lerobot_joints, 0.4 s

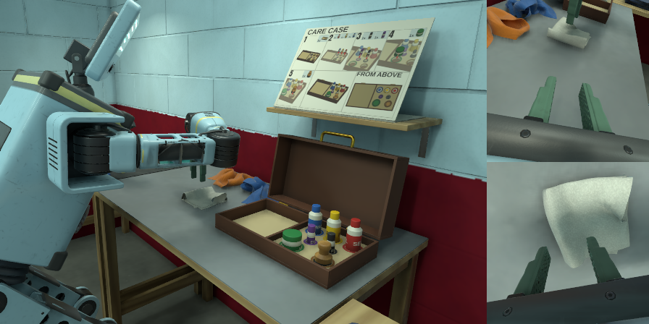R joints 117 19 -82 93 -94 97 74, 513 -48 86, 0 -1 -100, -2 -100 1, 48. L joints 114 83 -99 117 -26 42 -87, 445 249 115, 20 -90 -38, -98 -21 -2, 31. Torso joints 350. Base. Camera -225 -1090 477, 66 71 -25, 74 -68 3
{"right_j1.pos": 116.7, "right_j2.pos": 18.6, "right_j3.pos": -82.3, "right_j4.pos": 92.7, "right_j5.pos": -94.1, "right_j6.pos": 97.1, "right_j7.pos": 74.4, "right_grip.pos": 44, "left_j1.pos": 114.4, "left_j2.pos": 83.5, "left_j3.pos": -99.0, "left_j4.pos": 116.6, "left_j5.pos": -25.8, "left_j6.pos": 42.0, "left_j7.pos": -87.0, "left_grip.pos": 28, "t1.pos": 350.4, "forward.pos": 0.0, "left.pos": 0.0, "turn_left.pos": 0.0}

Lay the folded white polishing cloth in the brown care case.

{"right_j1.pos": 114.5, "right_j2.pos": 14.6, "right_j3.pos": -85.5, "right_j4.pos": 89.1, "right_j5.pos": -97.2, "right_j6.pos": 96.1, "right_j7.pos": 75.0, "right_grip.pos": 42, "left_j1.pos": 114.4, "left_j2.pos": 83.5, "left_j3.pos": -99.0, "left_j4.pos": 116.6, "left_j5.pos": -25.8, "left_j6.pos": 42.0, "left_j7.pos": -86.9, "left_grip.pos": 28, "t1.pos": 350.4, "forward.pos": -0.1, "left.pos": 0.0, "turn_left.pos": 0.0}
